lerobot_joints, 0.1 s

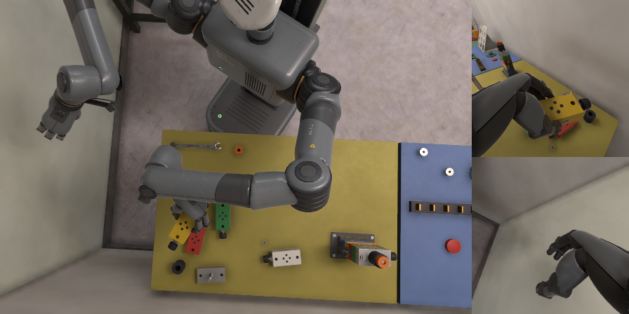R joints 99 100 -81 134 69 -85 46, 519 -322 273, 0 -46 -89, 100 2 -1, 60, tips 17 9 124, 27 85 125, 6 85 125, -16 85 121. L joints 120 47 -102 95 -98 102 -11, 572 109 219, 56 5 -83, 9 -100 0, 43, tips 15 -18 124, 26 -76 125, 6 -77 124, -14 -42 57. Torso joints 546. Base. Camera 406 169 1126, -7 -5 -100, -56 83 0
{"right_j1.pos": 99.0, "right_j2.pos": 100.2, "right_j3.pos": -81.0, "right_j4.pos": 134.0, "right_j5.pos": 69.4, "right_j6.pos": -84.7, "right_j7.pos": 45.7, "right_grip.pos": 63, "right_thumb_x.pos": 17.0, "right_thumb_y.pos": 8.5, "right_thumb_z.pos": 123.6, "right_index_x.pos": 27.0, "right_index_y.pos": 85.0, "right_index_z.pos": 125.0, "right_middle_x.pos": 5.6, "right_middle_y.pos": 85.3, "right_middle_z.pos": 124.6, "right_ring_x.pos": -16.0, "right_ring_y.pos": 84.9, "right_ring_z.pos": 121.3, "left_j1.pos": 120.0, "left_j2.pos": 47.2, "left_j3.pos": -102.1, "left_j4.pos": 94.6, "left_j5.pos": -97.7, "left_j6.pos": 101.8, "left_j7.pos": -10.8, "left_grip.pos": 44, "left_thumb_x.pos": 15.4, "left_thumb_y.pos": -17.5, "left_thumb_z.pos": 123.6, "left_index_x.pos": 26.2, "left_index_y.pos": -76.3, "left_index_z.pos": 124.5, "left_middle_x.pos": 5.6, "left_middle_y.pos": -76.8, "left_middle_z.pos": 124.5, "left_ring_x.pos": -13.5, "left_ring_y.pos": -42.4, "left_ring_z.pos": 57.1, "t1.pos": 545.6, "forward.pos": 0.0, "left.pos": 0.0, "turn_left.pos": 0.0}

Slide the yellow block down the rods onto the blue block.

{"right_j1.pos": 99.1, "right_j2.pos": 100.4, "right_j3.pos": -80.9, "right_j4.pos": 134.3, "right_j5.pos": 69.3, "right_j6.pos": -84.8, "right_j7.pos": 45.8, "right_grip.pos": 63, "right_thumb_x.pos": 17.2, "right_thumb_y.pos": 8.8, "right_thumb_z.pos": 123.6, "right_index_x.pos": 27.3, "right_index_y.pos": 84.8, "right_index_z.pos": 125.0, "right_middle_x.pos": 5.6, "right_middle_y.pos": 85.0, "right_middle_z.pos": 125.1, "right_ring_x.pos": -15.9, "right_ring_y.pos": 85.1, "right_ring_z.pos": 121.3, "left_j1.pos": 124.2, "left_j2.pos": 57.9, "left_j3.pos": -100.7, "left_j4.pos": 105.4, "left_j5.pos": -98.2, "left_j6.pos": 101.3, "left_j7.pos": -16.1, "left_grip.pos": 29, "left_thumb_x.pos": 20.8, "left_thumb_y.pos": -56.4, "left_thumb_z.pos": 110.5, "left_index_x.pos": 24.3, "left_index_y.pos": -55.7, "left_index_z.pos": 119.6, "left_middle_x.pos": 5.6, "left_middle_y.pos": -56.7, "left_middle_z.pos": 117.8, "left_ring_x.pos": -13.3, "left_ring_y.pos": -41.6, "left_ring_z.pos": 57.3, "t1.pos": 545.7, "forward.pos": 0.0, "left.pos": 0.0, "turn_left.pos": 0.0}
